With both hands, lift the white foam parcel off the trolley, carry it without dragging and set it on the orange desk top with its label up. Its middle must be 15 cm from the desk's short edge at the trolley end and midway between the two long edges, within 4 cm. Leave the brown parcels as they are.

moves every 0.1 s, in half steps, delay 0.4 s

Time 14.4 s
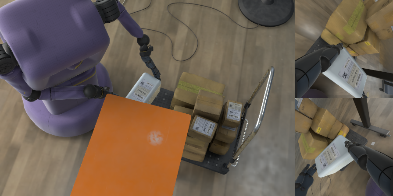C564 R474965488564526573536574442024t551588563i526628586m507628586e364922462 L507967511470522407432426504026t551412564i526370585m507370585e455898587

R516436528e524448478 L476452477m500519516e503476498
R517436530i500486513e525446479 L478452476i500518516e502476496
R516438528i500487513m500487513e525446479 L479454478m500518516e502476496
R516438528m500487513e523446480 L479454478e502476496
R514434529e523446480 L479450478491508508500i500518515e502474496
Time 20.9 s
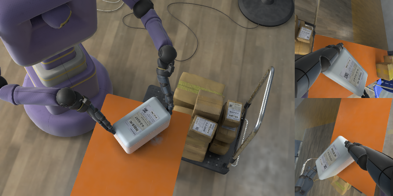C564 R472846403587526541510573433025t551588563i526629586m507629586e358827420 L511848412435523427440425529024t551412564i526372587m507372587e499833523

Rm500489510 Li500515514
Ri500489510m500490509
Ri500490509 Li500515513m500516514
Rm500491508
Ri500491508m500492507 Lm500515514
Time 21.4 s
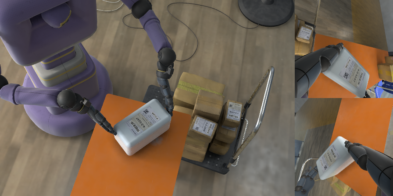C564 R472849403588525541512571431022t551588563i526626589m507626589e358829421 L511853412436523426439427530025t551412564i526371586m507371586e498835523

R506500517506492494500i500492507 L475500495498508511500i500514513m500515514
R496496505502498499500m500493506 L495496503498502504500
R480492491502498499500i500494505m500495505 L515492516499500503500m500514512
R463486479502496496500i500496504e471500492 L532484527498502504500i500509507m500510508
R445470481i500502499m500503498e454498487 L534470542i500502501
R434452493i500508493m500508492e443492482 L525452558i500490491m500492492
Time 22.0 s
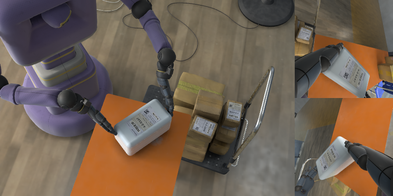C564 R472849403588526540512570430022t551588563i526625589m507625589e358829421 L512853412437524426438427530024t551412564i526372587m507372587e498835523

R434432509e442486480 L508432564i500489490m500489490
R439420523i500505494m500505494 L496420564i500490490m500490491
R447418532i500503496m500503496 L487418561i500494494m500494494
R454420532 L481420555500502500500i500496496m500496496
R465432530i500502498m500502498 L480434544i500497497m500497497e521478532
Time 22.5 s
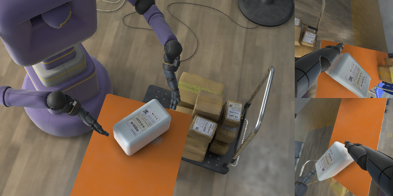C564 R462844400588526540512570430020t551588563i526623592m507623592e348829418 L519848421437523426438427530014t551412564i526383596m507383596e502834530

R475448523 L485452531
R484472515 L491472520
R493488507 L495486508
Ri500501499m500501499 L497496502
hold
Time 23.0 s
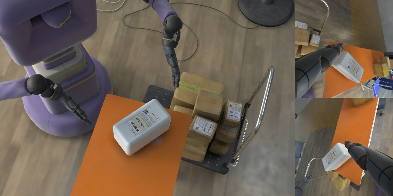C564 R449824407588525540512570430025t551588563i526629585m507629585e337823414 L516828436437523426438427530025t551412564i526371585m507371585e508830543

hold
hold
hold
R497496502
R497494502
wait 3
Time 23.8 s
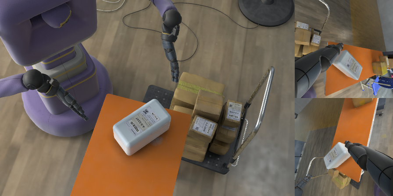C564 R447821409588525541512570430027t551588563i526631584m507631584e336822413 L516825438436523426439427530026t551412564i526370585m507370585e509828545

hold
hold
hold
hold
hold
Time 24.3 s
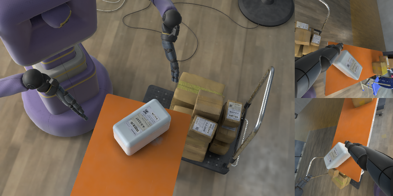C564 R447821409588525541512570430027t551588563i526631584m507631584e336822413 L516825438436523426439427530026t551412564i526370585m507370585e509828545

hold
hold
hold
hold
hold
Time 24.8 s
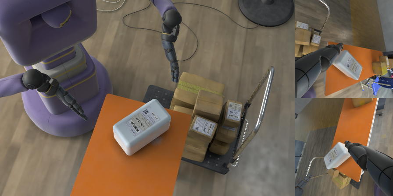C564 R447821409588525541512570430027t551588563i526631584m507631584e336822413 L516825438436523426439427530026t551412564i526370585m507370585e509828545

done
